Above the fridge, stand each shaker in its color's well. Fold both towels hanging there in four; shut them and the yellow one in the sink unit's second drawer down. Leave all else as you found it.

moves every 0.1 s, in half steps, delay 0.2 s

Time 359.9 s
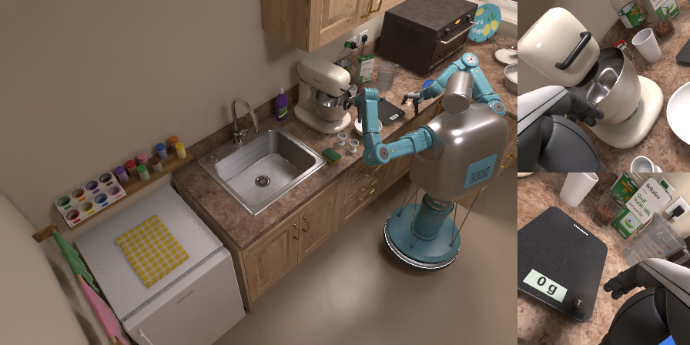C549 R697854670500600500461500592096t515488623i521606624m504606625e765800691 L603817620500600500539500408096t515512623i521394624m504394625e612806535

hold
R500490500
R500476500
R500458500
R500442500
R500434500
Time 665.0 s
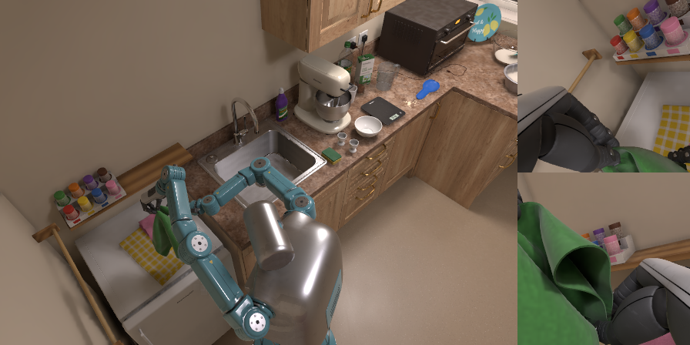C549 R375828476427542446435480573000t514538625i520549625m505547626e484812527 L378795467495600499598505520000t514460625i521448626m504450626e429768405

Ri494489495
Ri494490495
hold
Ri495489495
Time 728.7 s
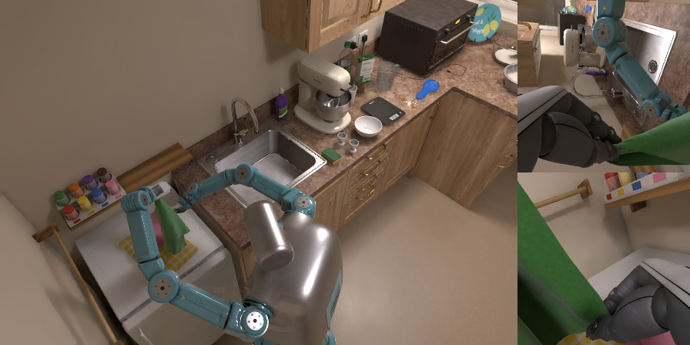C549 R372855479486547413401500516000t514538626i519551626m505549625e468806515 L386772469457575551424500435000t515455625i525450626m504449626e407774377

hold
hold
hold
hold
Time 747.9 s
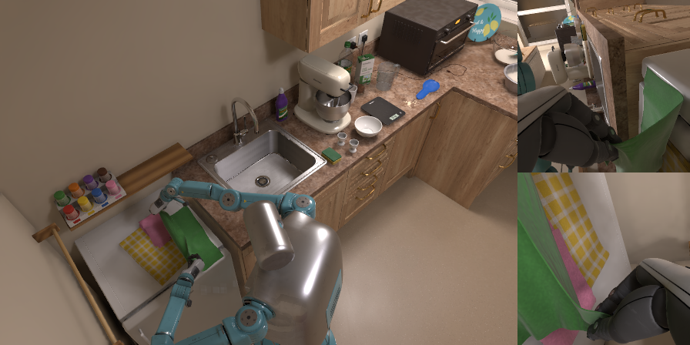C549 R356860513474586545422509438000t513539626i519551626m505549625e452810485 L403859443453554570423513438000t515455625i525449626m504449626e403810328

R530502527484498514500 L529496521485500519500
R529502526485498516500 L531500522484500521500
R530508524487500516500 L531504525484500521500
R530510527489500514500 L531508525485500519500
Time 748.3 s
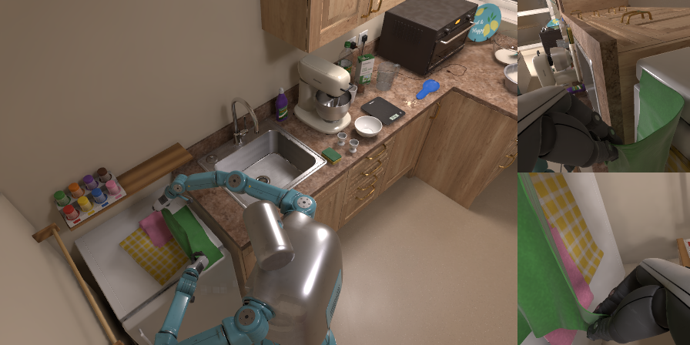C549 R359860516467587538422498437000t513539626i519551626m505548625e460802504 L407859446448555566422501438000t515455625i525449626m504449626e403817331

R530512527489500514500 L533510526484498518500
R529514526489500514500 L533512526485498516500
R528516523490500512500 L531514525486500517500
R526518522492500509500 L531518522485500519500
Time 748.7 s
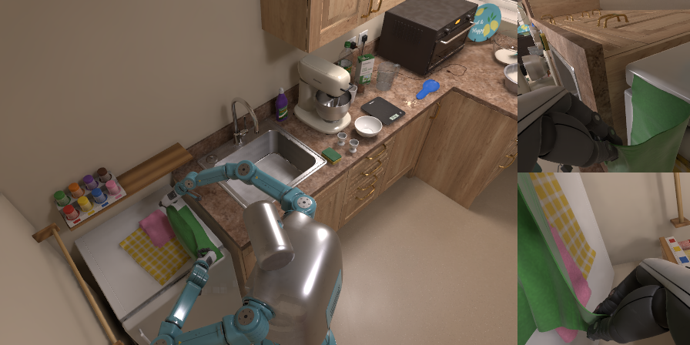C549 R365862521458586530423484438000t513539626i519551625m505548625e470802517 L413860451440554559423482439000t514455625i525450626m504449626e401822341

R525522521494500506500 L529522521484500521500
R523526520497500505500 L527526520483500520500
R520528520 L526530519481500521500
R518530516499500502500 L524530518481500521500
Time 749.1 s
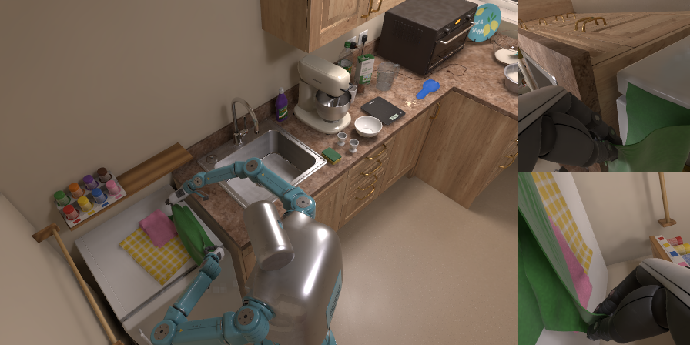C549 R370865525452584525424475439000t513538626i519551625m505548625e478808523 L419864456433551554427465441000t514455625i525450626m504449626e401825354

R516530513 L522532517483500520500
R512532510502500497500 L518534512485500519500
R509532508507500493500 L515536510486500517500
R504530505508500491500 L512536508489500514500
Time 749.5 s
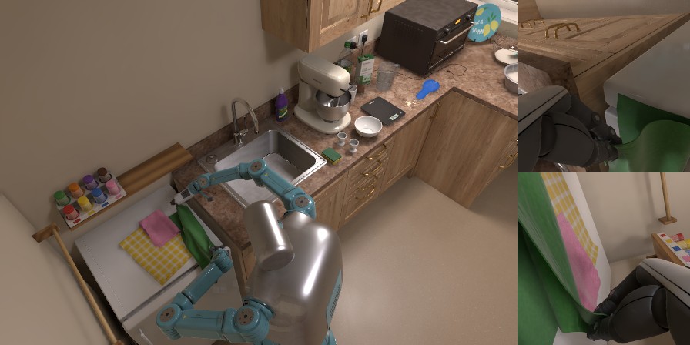C549 R374871529451584524425473440000t513538626i519551625m505548625e482814525 L424870460425546548434447447000t514455624i525450626m504449626e403827368

R504526505507500493500 L508532505491500511500
R503520502503500495500 L507522504492500509500
R503514502502500497500 L505514503494500506500
hold
